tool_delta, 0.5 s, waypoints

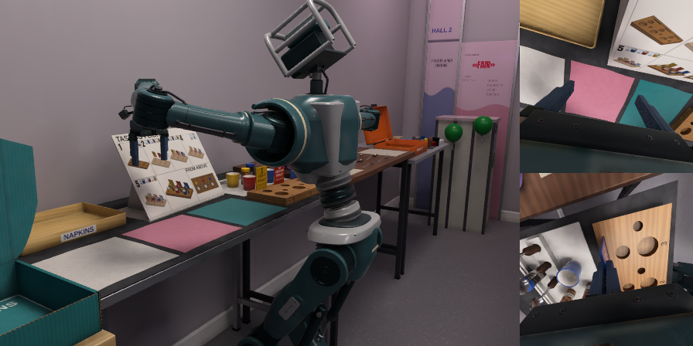R 152 301 1905, 0 100 0, 81 0 -58, 3. L -332 220 1348, 0 100 0, 52 0 86, 110. Base. Camera 1263, 0 19 98, 100 0 0

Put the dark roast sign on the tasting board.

R500500507500500500501 B500500500
